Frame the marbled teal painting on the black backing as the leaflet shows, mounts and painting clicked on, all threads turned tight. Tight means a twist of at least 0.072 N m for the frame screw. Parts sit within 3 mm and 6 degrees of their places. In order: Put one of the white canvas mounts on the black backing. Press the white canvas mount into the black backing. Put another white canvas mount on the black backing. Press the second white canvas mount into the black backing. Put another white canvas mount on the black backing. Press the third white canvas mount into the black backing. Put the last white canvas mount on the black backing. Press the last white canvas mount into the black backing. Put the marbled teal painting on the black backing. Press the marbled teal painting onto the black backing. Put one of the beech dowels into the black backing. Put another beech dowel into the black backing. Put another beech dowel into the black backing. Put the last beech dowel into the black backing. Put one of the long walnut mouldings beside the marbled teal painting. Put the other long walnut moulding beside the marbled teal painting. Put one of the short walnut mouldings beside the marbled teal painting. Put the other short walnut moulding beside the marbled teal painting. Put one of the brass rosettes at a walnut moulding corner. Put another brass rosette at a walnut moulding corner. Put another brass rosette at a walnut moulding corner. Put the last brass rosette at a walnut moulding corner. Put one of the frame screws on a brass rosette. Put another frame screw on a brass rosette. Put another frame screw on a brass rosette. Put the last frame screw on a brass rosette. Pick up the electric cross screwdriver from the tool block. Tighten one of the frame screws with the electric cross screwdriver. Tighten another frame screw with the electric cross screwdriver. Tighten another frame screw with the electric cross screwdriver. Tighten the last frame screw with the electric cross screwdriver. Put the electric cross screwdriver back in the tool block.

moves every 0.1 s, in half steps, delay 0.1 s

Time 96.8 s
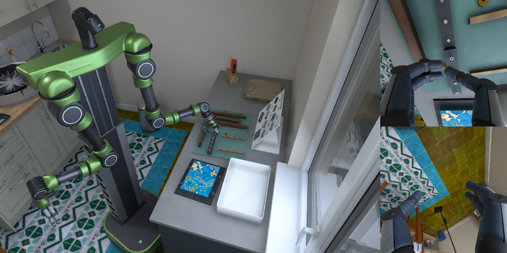C542 R314808429517594470575468442084t500449646i512550647m488550647e380763493 L524836599499600506582504443002t500510629i512491631m488492631e433765566

L485504349502540501500
L487512350502542501500
L487516350502542501500
L484520351502542501500
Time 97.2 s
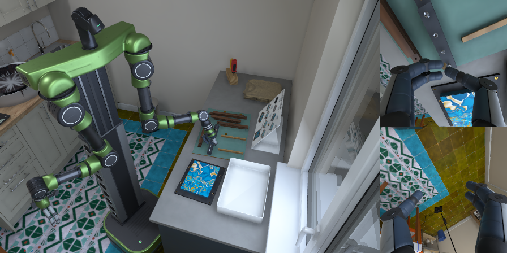C542 R314808429517594470575468442084t500449646i512550647m488550647e380763493 L521837576500600508567506426002t500510629i512491631m488492631e427765564

L478520350503542499500
L465518353503544499500
L452514358501546498500
L435506366501544498500
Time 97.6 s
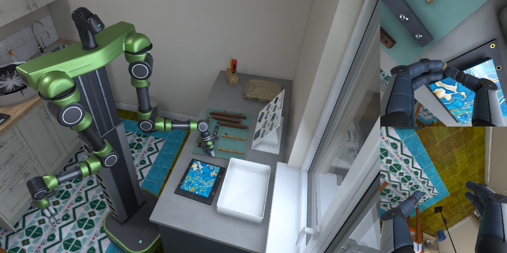C542 R314808429517594471575468442084t500449646i512550647m488550647e380763493 L517840553502599510548508413002t500510629i512491631m488492631e423765565

L417500375501544498500
L403492386503542499500
L392488396503542499500
L383488405503542499500
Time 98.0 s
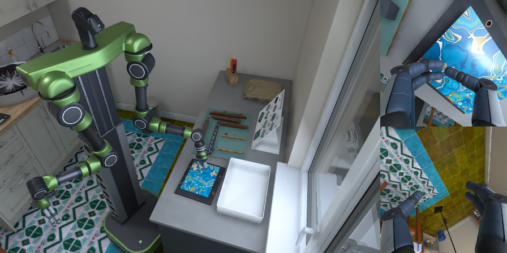C542 R314808429517594471575468442084t500449646i512550647m488550647e380763493 L505840533505599512527510404002t500510629i512491631m488492631e416764570

L375492413501540498500
L371502422501542498500
L374516430501540498500
L391532444500538500500
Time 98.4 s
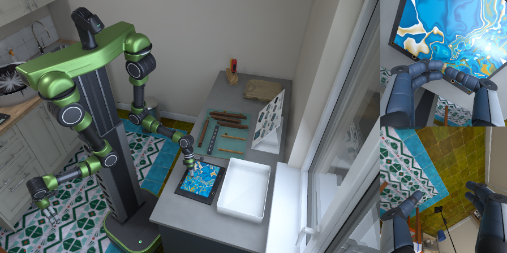C542 R314808429517594471575468442084t500449646i512550647m488550647e380763493 L486839520509599512505512401002t500510629i512491631m488492630e411762580

L417542461500532500500
L447536477
hold
hold
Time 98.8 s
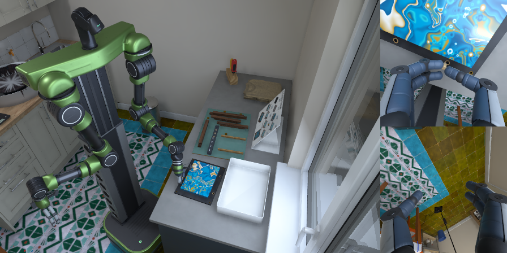C542 R314808429518594471575468442084t500449646i512550647m488550647e380763493 L473844514512599511489513401002t500510629i512491631m488492631e412761584

L496504498500502500500
hold
hold
L499512502
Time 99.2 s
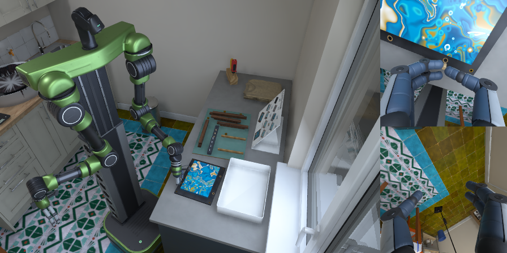C542 R314808429518594471575468442084t500449646i512550647m488550647e380763493 L473845513512599511488513402002t500510629i512491631m488492631e412762584

L496526503499500502500
L496538503
L496542503
L499538502500500500500
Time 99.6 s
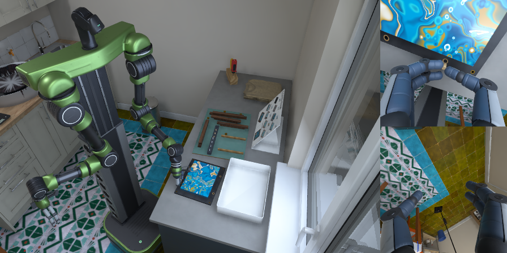C542 R314808429518594470575468442084t500449646i512550647m488550647e380763493 L472849513511599511488512402002t500510629i512491631m488492631e413762583

L499530502
L499520502
hold
hold
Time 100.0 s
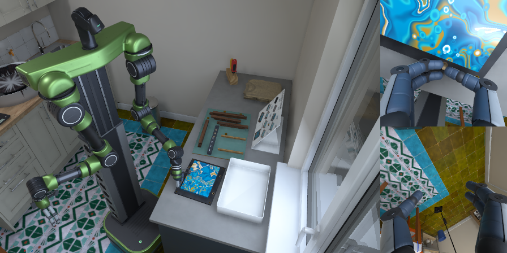C542 R314808429517594471575468442084t500449646i512550647m488550647e380763493 L472853514511599511488513402002t500510629i512491631m488492630e414762582

hold
hold
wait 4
Li500501500
Li500501500
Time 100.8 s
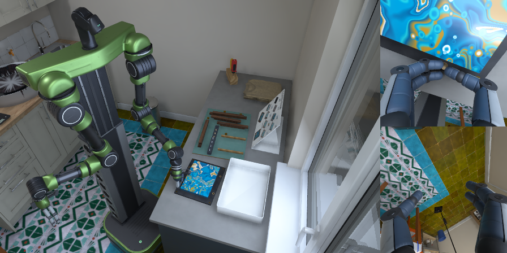C542 R314808429518594471575468442084t500449646i512550647m488550647e380763493 L472854514511599511488512402002t500510629i512491631m488492630e414762582

Lt500502500i500498500m500498500
Lt500503500i500497500m500497500
Lt500505500i500495500m500495500
hold
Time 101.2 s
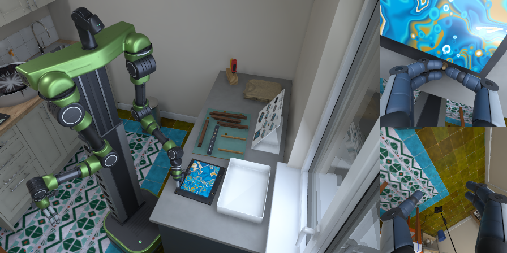C542 R314808429518594471575468442084t500449646i512550647m488550647e380763493 L472854514511599511488512402007t500513629i512488631m488489630e414762582

Lm500497500
hold
L500494500
L500482500
L499468502
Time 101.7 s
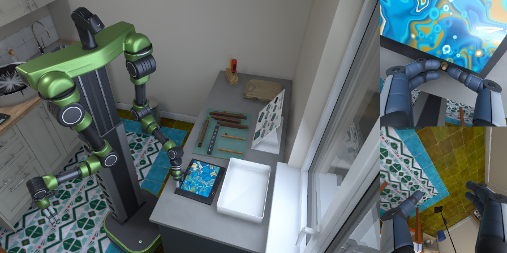C542 R314808429518594471575468442084t500449646i512550647m488550647e380763493 L472853514511599511488512402012t500515629i512486631m488486631e414762583

L499456502
L499458502
hold
hold
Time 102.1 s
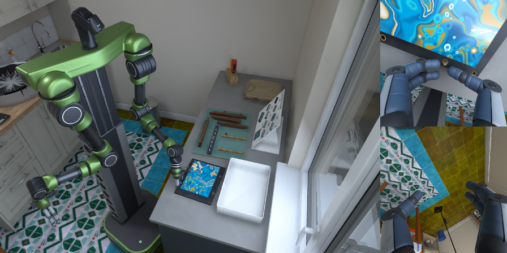C542 R314808429517594470575468442084t500449646i512550647m488550647e380763493 L472847514511599511488512402012t500515629i512486631m488486631e412762584

hold
hold
hold
L524484516501486503500t500501500m500499500
L549472532500472504500
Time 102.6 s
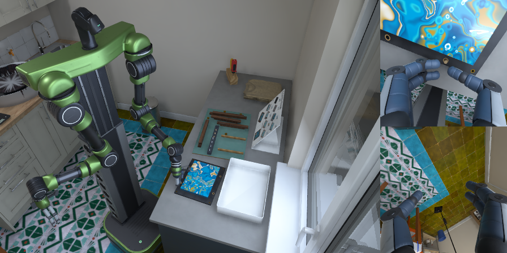C542 R314808429517594471575468442084t500449646i512550647m488550647e380763493 L472846514511599511488512402012t500515629i512486631m488486631e412762584

L584472553500460509500
L606480570500458509500m500499500
L618492587500458509500
L619498600500460509500
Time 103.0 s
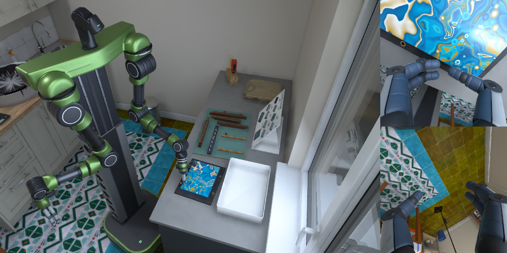C542 R314808429518594470575468442084t500449646i512550647m488550647e380763493 L482843520505599512504512401013t500516629i512486631m488485631e411762579

L608500613497460505500
L595498627496460503500
L575496637496460498500
L557492646495460496500
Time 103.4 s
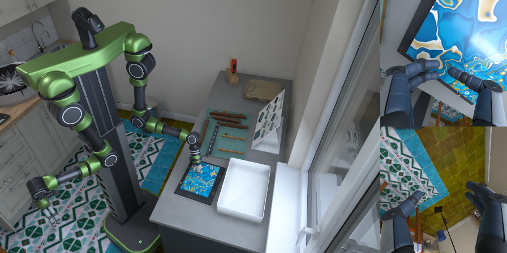C542 R314808429517594471575468442084t500449646i512550647m488550647e380763493 L501843538498599510528510404014t500516629i512486631m488485631e416764567

L544488651497460492500
L536486654495460491500
L531484654498460490500
L533486655497460492500
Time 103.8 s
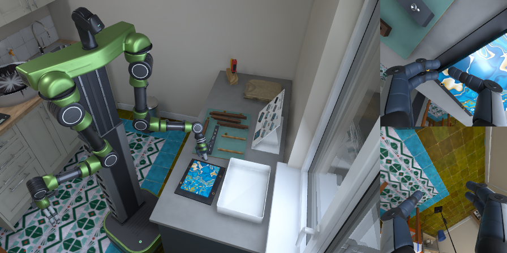C542 R314808429518594470575468442084t500449646i512550647m488550647e380763493 L509841561499600506548506412014t500516629i512486631m488485631e418765563

L539488653499462493500
L548490651500462496500
L557494646498464499500
L565496643497464501500
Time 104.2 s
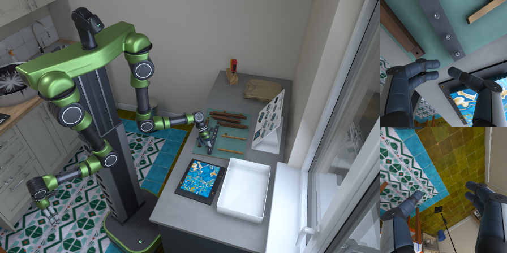C542 R314808429518594470575468442084t500449646i512550647m488550647e380763493 L516839584502600505565502424014t500516629i512486631m488485631e427765563

L571502640496462500500
L574510634495460502500
L565520615495462502500
L552528591497466501500
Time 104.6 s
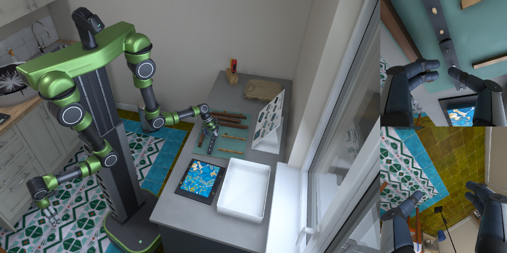C542 R314808429517594470575468442084t500449646i512550647m488550647e380763493 L527840606500600502579501439014t500516629i512486631m488485631e443764573

L531522557498476499500
L515512529500486500500
hold
L499500502
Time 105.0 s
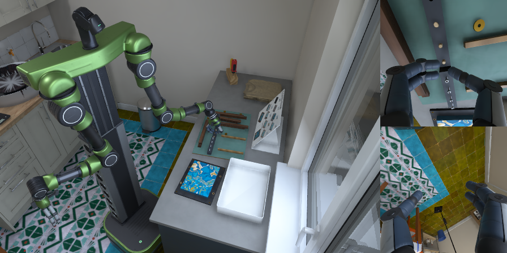C542 R315807429517594470575468442084t500449646i512550647m488550647e380763493 L532843615499600500586500449014t500516629i512486631m488485631e449763577

hold
hold
hold
hold
L498512499
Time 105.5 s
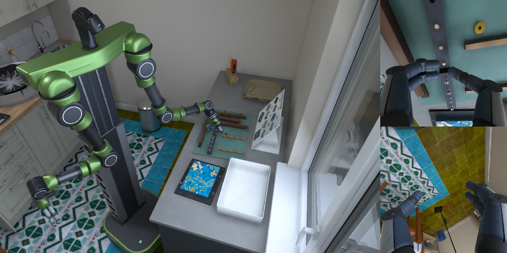C542 R314808429517594470575468442084t500449646i512550647m488550647e380763493 L532843615499600500586501450014t500516629i512486631m488485631e449763577

L498526499
L498538499499500497500
L498540499
L498536499
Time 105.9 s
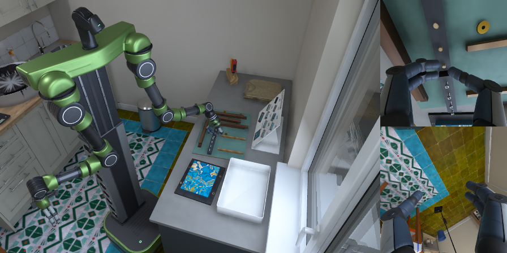C542 R314808429517594470575468442084t500449646i512550647m488550647e380763493 L532848615500600500586500450014t500516629i512486631m488485631e450762578

L498530499
L498520499
hold
hold
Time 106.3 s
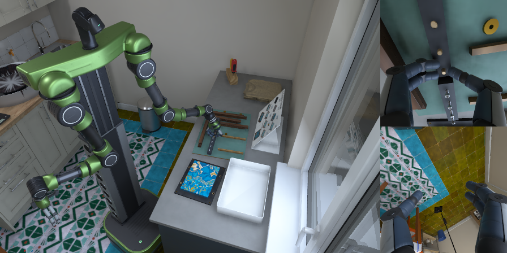C542 R314808429517594470575468442084t500449646i512550647m488550647e380763493 L532852615500600500586500450014t500516629i512486631m488485631e452762579

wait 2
Lt500495500i500506499m500505500
hold
Lm500505500
Lt500495500i500505500m500505500
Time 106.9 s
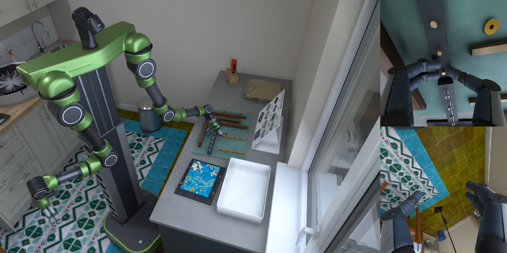C542 R314808429517594470575468442084t500449646i512550647m488550647e380763493 L532852615501600500586499450005t500512629i512490630m488489631e452762579

Lt500496500i500505500m500505500
Lt500500501i500502500m500500499
Lt500501500i500499500m500500499
hold
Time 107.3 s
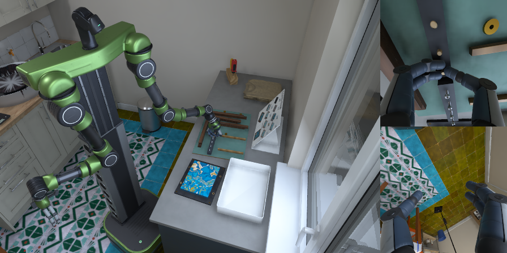C542 R314808429517594470575468442084t500449646i512550647m488550647e380763493 L532852615501600500586500450000t500510630i512494630m488490631e452762579

L498494499i500498500
L498480499
L498466499m500501500
L498454499
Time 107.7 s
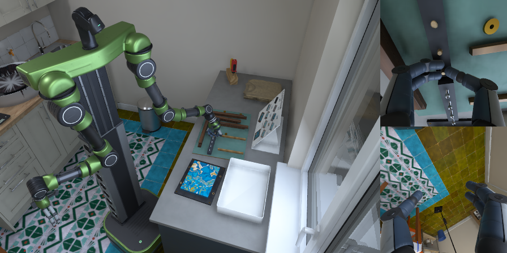C542 R314808429517594470575468442084t500449646i512550647m488550647e380763493 L532852615500600500586500450002t500511629i512492630m488490631e451762579

L498458499t500499500
L497470501
hold
hold
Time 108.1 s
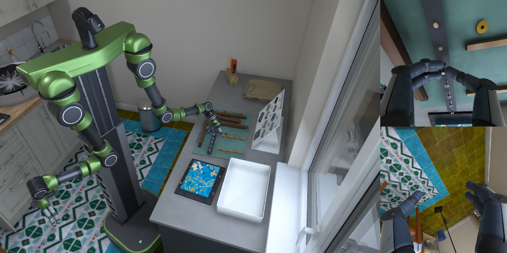C542 R314808429517594470575468442084t500449646i512550647m488550647e380763493 L532845615501600500586499450002t500510629i512492630m488490631e449763577

hold
L500498500
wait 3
L498498499
hold
hold
L499476484500514500500
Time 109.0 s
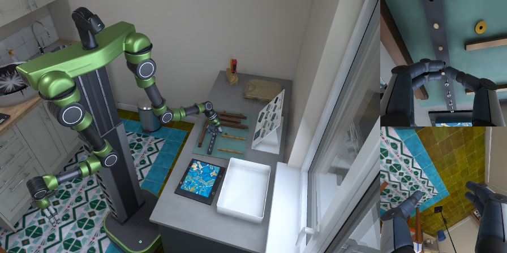C542 R314808429517594470575468442084t500449646i512550647m488550647e380763493 L532845615501600500586500450002t500510630i512492630m488490631e449763577

L499454464500528500500
L499448427500544500500
L495456394500552500500
L493474369499554502500
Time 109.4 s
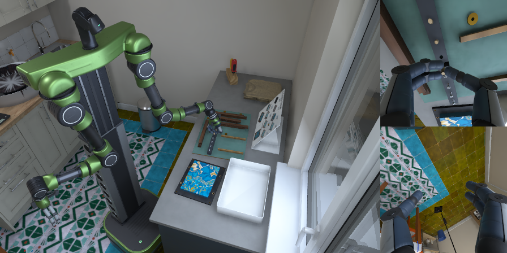C542 R314808429517594470575468442084t500449646i512550647m488550647e380763493 L532839609501600500578500438002t500510630i512492630m488490631e447764574

L489488358499552502500
L489500354499548502500
L485508354500548500500
L485510354500548500500
